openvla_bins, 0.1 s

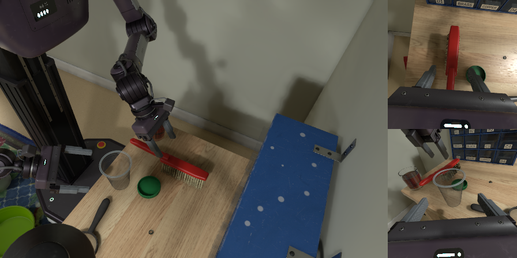R -309 118 793, 89 15 43, 15 80 -58, 110. L -87 46 837, 36 74 57, -43 67 -60, 70. Camera 1546, 7 -64 -77

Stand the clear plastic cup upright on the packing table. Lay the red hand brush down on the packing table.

124 126 125 128 128 128 255 126 124 125 128 128 128 162
